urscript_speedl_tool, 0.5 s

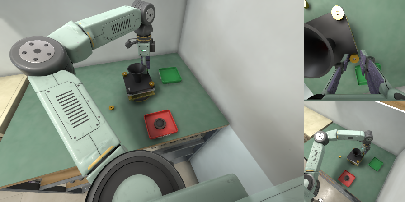R -35 401 535, -1 100 -1, 2 1 100, 31. Base. Head -15 52. Camera 519, 0 79 62, 100 0 0

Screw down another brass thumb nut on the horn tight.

speedl(in_tool([0.000, -0.002, -0.001, -0.02, -0.02, -0.11]), a=5)
rq_move(224)
set_base([0.000, 0.000, 0.000])
set_head([0.00, 0.00])
